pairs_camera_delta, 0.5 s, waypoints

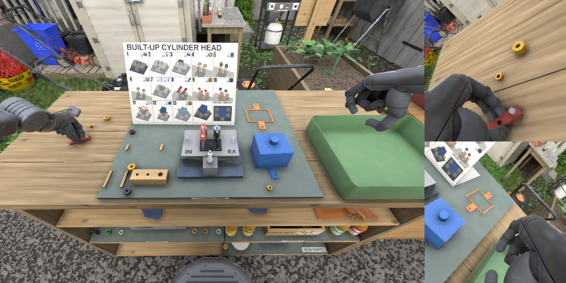R 327 -48 386, 1 68 73, -26 -71 66, 16, tips 18 25 106, 17 68 108, 6 43 74, -10 40 66, -22 39 59. L -509 -11 664, 0 68 73, 33 69 -64, 11, tips 15 -34 124, 24 -60 125, 7 -59 126, -10 -42 57, -22 -42 52. Base. Head 0 45. Camera 495, 0 -68 -73

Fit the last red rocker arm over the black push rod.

R: thumb thumb_x=+0 thumb_y=+0 thumb_z=+0 index index_x=+0 index_y=+0 index_z=+0 middle middle_x=+0 middle_y=+0 middle_z=+0 ring ring_x=+0 ring_y=+0 ring_z=+0 little little_x=+0 little_y=+0 little_z=-1 | L: position x=-1 y=-5 z=-6 rotation rx=+0.1 ry=+0.0 rz=-0.1 grip=-11 thumb thumb_x=+2 thumb_y=-18 thumb_z=-6 index index_x=-1 index_y=+7 index_z=-2 middle middle_x=-1 middle_y=+10 middle_z=-4 ring ring_x=+0 ring_y=+0 ring_z=+0 little little_x=+0 little_y=+0 little_z=-1 | base forward=+0 left=+0 turn_left=+0.0
